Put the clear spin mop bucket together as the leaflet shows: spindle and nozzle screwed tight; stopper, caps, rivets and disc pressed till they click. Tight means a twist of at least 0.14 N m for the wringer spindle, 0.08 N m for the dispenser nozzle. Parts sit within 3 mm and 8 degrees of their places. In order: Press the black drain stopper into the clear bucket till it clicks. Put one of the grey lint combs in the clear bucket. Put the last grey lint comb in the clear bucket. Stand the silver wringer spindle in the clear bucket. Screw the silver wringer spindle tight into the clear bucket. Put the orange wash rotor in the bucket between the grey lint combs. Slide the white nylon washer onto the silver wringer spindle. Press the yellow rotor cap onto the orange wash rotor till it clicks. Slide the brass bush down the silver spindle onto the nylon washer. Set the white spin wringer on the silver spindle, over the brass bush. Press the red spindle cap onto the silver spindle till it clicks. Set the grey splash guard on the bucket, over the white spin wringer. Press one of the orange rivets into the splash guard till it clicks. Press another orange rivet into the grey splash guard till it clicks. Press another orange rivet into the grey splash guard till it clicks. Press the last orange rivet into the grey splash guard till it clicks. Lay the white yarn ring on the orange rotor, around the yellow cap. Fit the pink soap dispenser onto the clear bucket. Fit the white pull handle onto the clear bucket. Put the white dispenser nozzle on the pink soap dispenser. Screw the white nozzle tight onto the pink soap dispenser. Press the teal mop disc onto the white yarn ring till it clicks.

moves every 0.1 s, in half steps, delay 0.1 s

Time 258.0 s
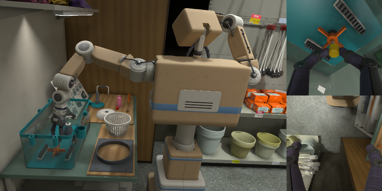C522 R600560592500600500400500495126t500426646i500574647e624504537 L407657469487598485574500433015t500515645i500484646e435552516

hold
L501498498499500502500
L501502498495500506500
L500506500490500510500
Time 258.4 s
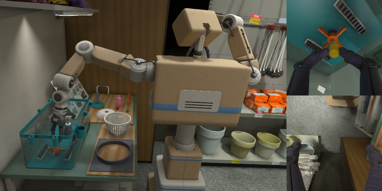C522 R600560592500600500400500495126t500426646i500574647e624504537 L407657469486598485574500433015t500515645i500484646e435552516

L500508500487500513500
L500508500487500513500
L501508498
L501508498
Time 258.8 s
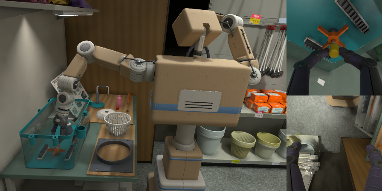C522 R600560592500600500400500495126t500426646i500574647e624504537 L406659469480595478574500433015t500515645i500484646e437552520

L501508498
L503508497
L503508500
L503508500
